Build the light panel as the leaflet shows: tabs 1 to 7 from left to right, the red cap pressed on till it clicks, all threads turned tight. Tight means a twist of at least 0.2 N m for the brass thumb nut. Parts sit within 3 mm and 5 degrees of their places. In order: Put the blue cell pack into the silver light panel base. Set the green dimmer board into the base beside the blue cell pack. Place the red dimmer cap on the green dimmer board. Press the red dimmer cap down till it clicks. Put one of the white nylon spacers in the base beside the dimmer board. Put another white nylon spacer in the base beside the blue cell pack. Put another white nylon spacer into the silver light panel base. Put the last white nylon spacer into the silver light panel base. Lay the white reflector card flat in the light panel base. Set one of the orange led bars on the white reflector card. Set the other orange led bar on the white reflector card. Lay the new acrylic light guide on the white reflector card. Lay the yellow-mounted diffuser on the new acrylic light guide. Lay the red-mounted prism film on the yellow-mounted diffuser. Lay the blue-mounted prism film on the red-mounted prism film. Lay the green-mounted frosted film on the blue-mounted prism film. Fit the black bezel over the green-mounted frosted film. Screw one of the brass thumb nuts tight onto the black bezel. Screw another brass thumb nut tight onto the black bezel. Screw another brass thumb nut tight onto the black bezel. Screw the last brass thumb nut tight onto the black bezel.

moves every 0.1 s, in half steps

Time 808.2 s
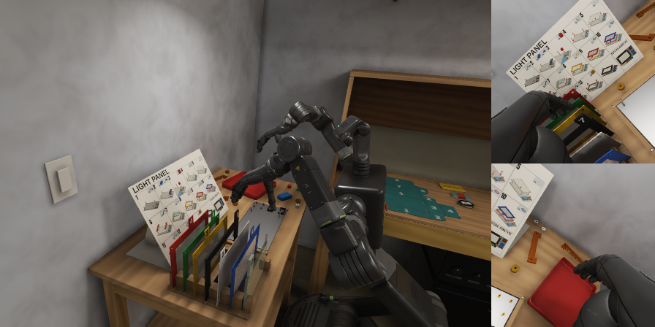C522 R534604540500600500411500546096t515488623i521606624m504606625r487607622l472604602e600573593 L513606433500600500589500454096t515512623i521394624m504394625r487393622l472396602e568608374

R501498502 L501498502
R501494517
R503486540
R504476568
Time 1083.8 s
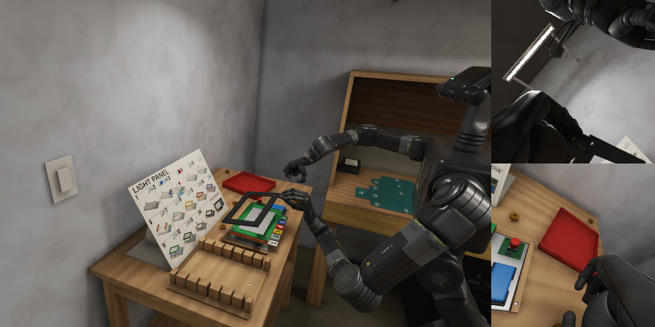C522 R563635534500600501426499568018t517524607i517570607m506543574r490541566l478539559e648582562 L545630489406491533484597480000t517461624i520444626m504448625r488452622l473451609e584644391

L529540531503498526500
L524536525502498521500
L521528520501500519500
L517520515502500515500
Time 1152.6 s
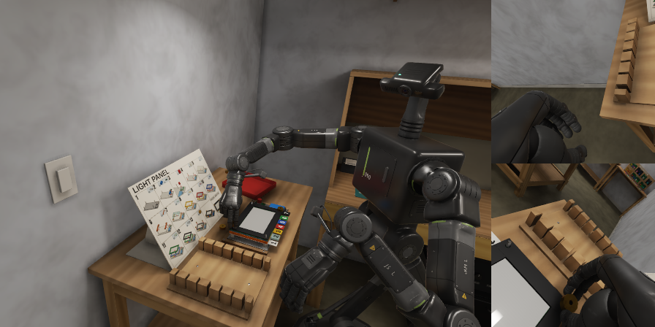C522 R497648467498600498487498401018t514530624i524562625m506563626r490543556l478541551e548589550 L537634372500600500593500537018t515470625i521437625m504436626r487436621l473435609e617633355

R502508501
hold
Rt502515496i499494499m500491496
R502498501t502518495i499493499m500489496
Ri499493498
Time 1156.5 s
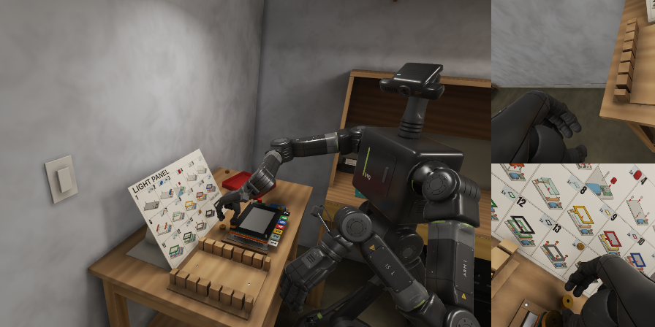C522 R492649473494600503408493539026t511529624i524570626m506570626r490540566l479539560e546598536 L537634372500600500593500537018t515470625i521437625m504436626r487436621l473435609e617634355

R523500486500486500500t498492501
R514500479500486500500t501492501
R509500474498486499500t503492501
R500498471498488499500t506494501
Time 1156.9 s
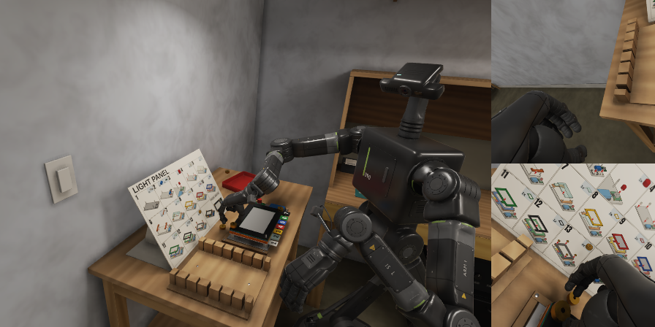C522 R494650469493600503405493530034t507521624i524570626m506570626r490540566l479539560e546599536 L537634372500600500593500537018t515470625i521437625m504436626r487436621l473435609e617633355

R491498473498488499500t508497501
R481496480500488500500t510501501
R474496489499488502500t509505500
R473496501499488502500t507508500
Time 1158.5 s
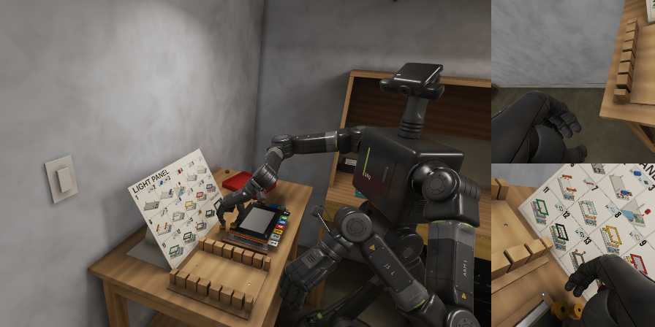C522 R494650468493600500400493496034t508521624i524570626m506570626r490540566l479539560e548597544 L537634372500600500593500537018t515470625i521437625m504436626r487436621l473435609e617633355

Rt507495501
Rt508499501
Rt506503500
R501496502t504505500
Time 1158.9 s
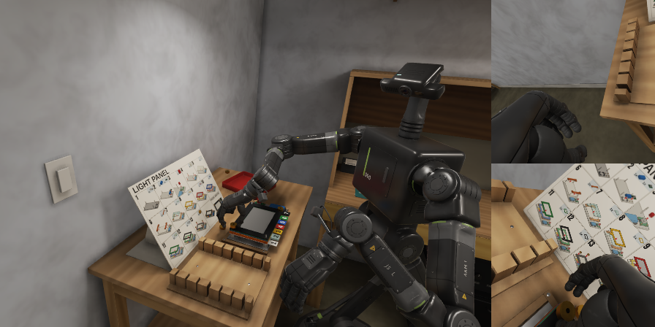C522 R494650467493600501400493495039t515517625i524570626m506570626r490540566l479539560e547597544 L537634372500600500593500537018t515470625i521437625m504436626r487436621l473435609e617633355

R501496498498498499500t503506500
R497496489498494499500t503507499
R491496481500490500500t502508499
R485496479500488500500t502510499
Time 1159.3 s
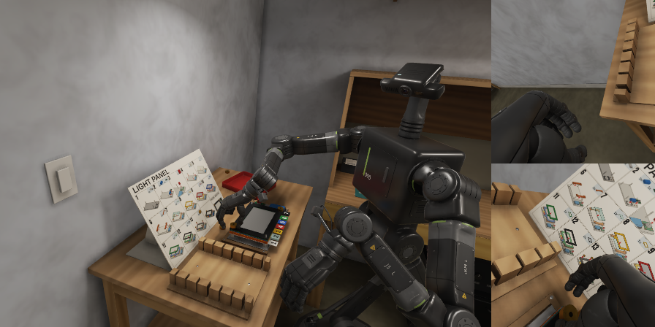C522 R494650464493600500401493491038t516517625i524570626m506570626r490540566l479539560e547597543 L538634372500600500593500537018t515470625i521437625m504436626r487436621l473435609e617633355

R479496486499488502500t502511499
R474498497499488502500t500512498
R475498508499488502500t498511498
R479498517500486500500t497508498
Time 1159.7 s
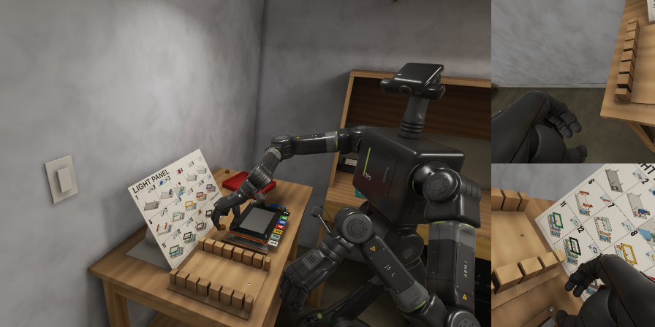C522 R490650462493600499402493483029t520526624i524570626m506570626r490540566l479539560e547597541 L537634371500600500593500537018t515470625i521437625m504436626r487436621l473435609e617633354

R485498523500486500500t495505499e503488519
R494498528500486500500t494501500
R506498524500488500500t496498500
R515500521500488500500t497496501
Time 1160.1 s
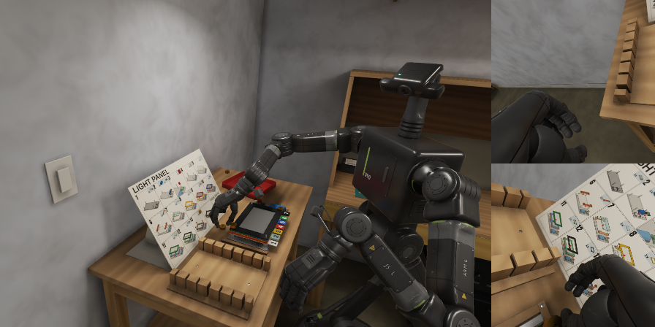C522 R488649467493600499404493474024t514531623i524570626m506570626r490540566l479539560e548595546 L537634372500600500593500537018t515470625i521437625m504436626r487436621l473435609e617633355

R521500514500486500500t499494501
R527500507500486500500t500493501
R530500498500486500500t501491502
R528500487500488500500t502490502
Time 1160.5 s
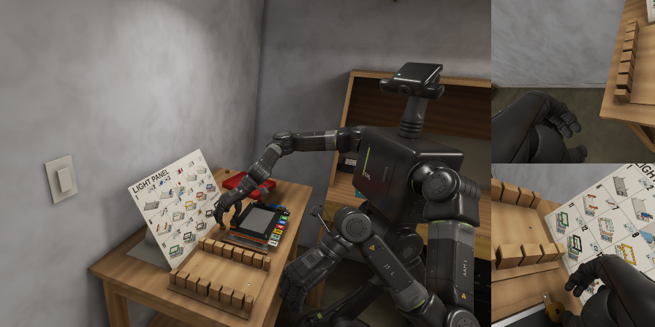C522 R491649468493600498406493467026t512529623i524570626m506570626r490540566l479539560e549595551 L537634372500600500593500537018t515470625i521437625m504436626r487436621l473435609e617633355

R524500480500486500500t504490502
R516500471498486499500t506493501
R507498469498486499500t508497501
R496498468498488499500t508502500
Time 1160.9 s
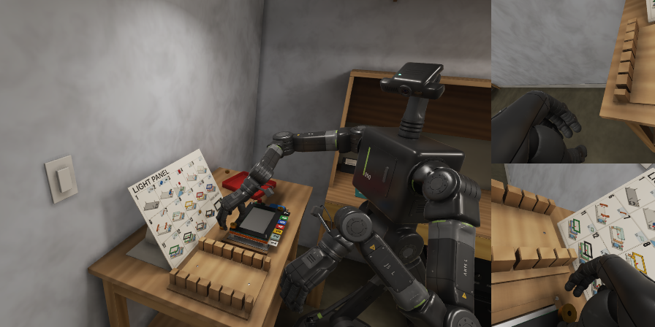C522 R495650465493600497409493458040t512515625i524570626m506570626r490540566l479539560e549595550 L538634372500600500593500537018t515470625i521437625m504436626r487436621l473435609e617633355

R488498476500488500500t507506500
R480498484500488500500t504509499
R476498496500488500500t501511499
R476496506500486500500t498511499
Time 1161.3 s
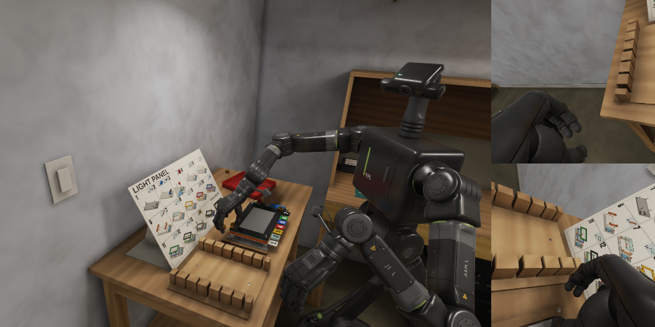C522 R492650460495600497414494450036t522520625i524570626m506570626r490540566l479539560e548595546 L538634371500600500593500537018t515470625i521437625m504436626r487436621l473435609e617633355

R479496515499486502500t496510499
R483496524499488502500t494507499
R492498529499488502500t492503499e505490520
R502500530500488500500t491499500
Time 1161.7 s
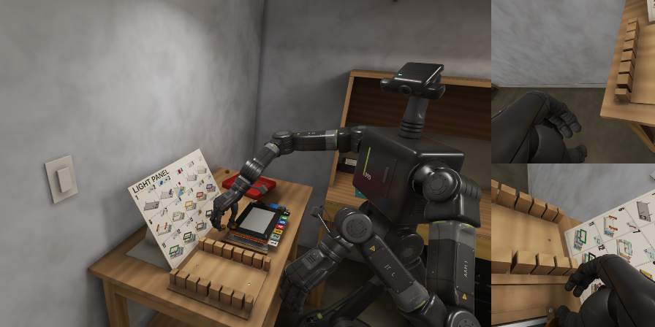C522 R489649463494600496418493443022t519533623i524570626m506570626r490540566l479539560e548593549 L537634371500600500593500537018t515470625i521437625m504436626r487436621l473435609e617633355

R513500527500486500500t491495501
R524502519500486500500t493492501
R528502510500486500500t496489502
R532502498501488498500t499488502
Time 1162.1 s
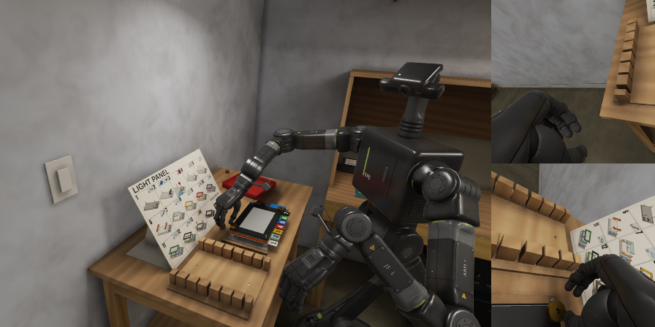C522 R492650467494600496424493436027t509528623i524570626m506570626r490540566l479539560e550592553 L537634372500600500593500537018t515470625i521437625m504436626r487436621l473435609e617633355

R527500493501490498500t502489502
R519500493500494500500t505492501
Rt507497501
R502498499t506500500
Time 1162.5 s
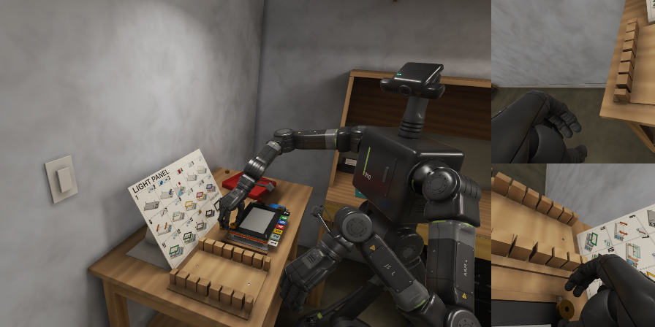C522 R495650465494600496426493433037t513518625i524570626m506570626r490540566l479539560e550593554 L537634372500600500593500537018t515470625i521437625m504436626r487436621l473435609e617633355

Rt505502500
Rt504504500
R504498493500496500500t503505500
R509498484500490500500t503506500
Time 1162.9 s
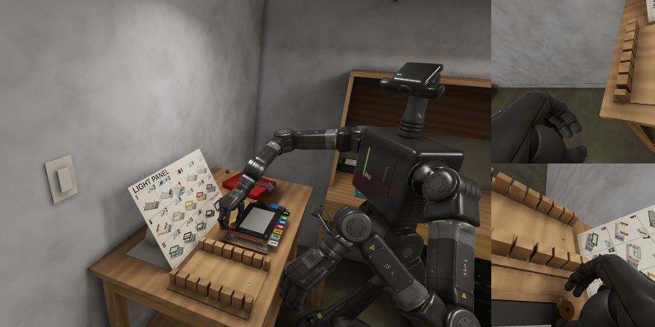C522 R495650465495600496427493432038t515518625i524570626m506570626r490540566l479539560e550593554 L537634372500600500593500537018t515470625i521437625m504436626r487436621l473435609e617633355

R507498475500488500500t503507499
R502496471500486500500t503509499
R491496473500486500500t502511499
R483498481500486500500t500512499
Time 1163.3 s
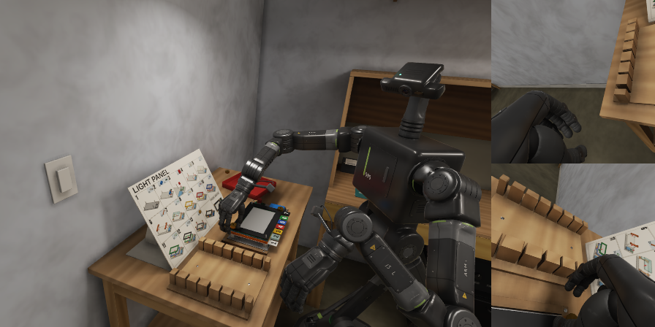C522 R495650460496600496434494425035t520520625i524570626m506570626r490540566l479539560e549592550 L538634372500600500593500537018t515470625i521437625m504436626r487436621l473435609e617633355

R475498491500488500500t497512498
R474498503499488502500
R477498514499488502500t494504499
R483498522499486502500t494500500e499492504
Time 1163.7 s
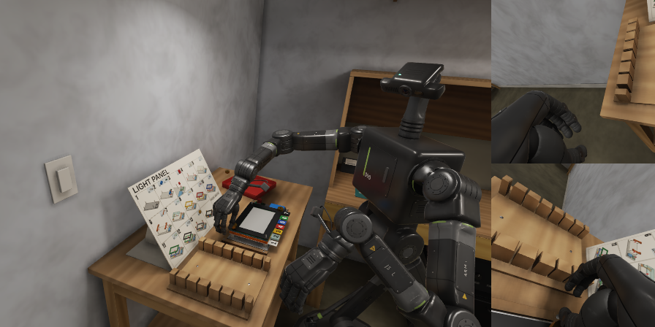C522 R491650460496600495440494420023t517532623i524570626m506570626r490540566l479539560e548592548 L537634371500600500593500537018t515470625i521437625m504436626r487436621l473435609e617633355

R493498525500486500500t496497500
R503498528500488500500t496494501
R514498523498488499500t498494501
R521498520500488500500t499492501
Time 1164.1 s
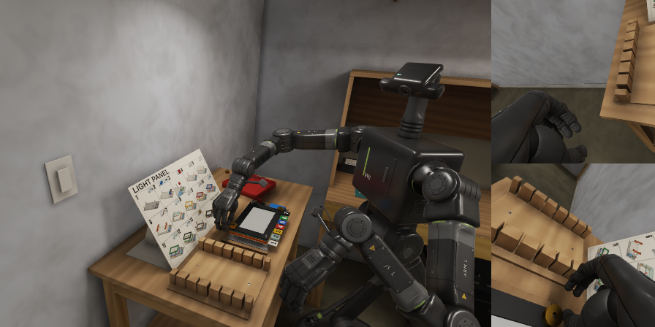C522 R491650464496600495446493416024t512531623i524570626m506570626r490540566l479539560e549591551 L537634372500600500593500537018t515470625i521437625m504436626r487436621l473435609e617633355

R528500512500486500500t501491502
R531500507500486500500t503490502
R535500493500486500500t505492502
R530498483500488500500t506496501
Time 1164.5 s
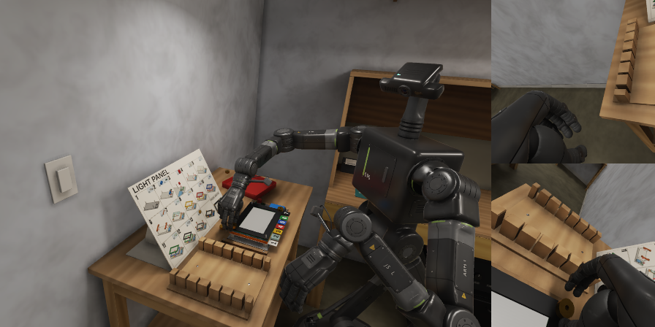C522 R496650465496600495455493411036t513519625i524570626m506570626r490540566l479539560e550592554 L537634372500600500593500537018t515470625i521437625m504436626r487436621l473435609e617633355

R520498474500488500500t505500500
R510498472500488500500t504502500
R500498471500486500500t503505499
R488498476500486500500t501506499
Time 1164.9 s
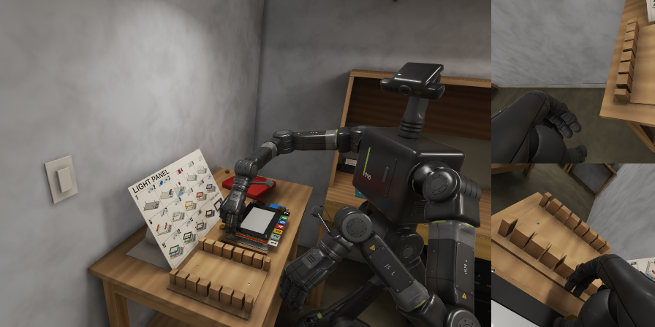C522 R498650459497600495463494407038t520517625i524570626m506570626r490540566l479539560e549593550 L537634372500600500593500537018t515470625i521437625m504436626r487436621l473435609e617633355

R480498484500488500500t498507499
R473496493500488500500t495507499
R471498507500488500500t493505499
R472498517500486500500t491503500
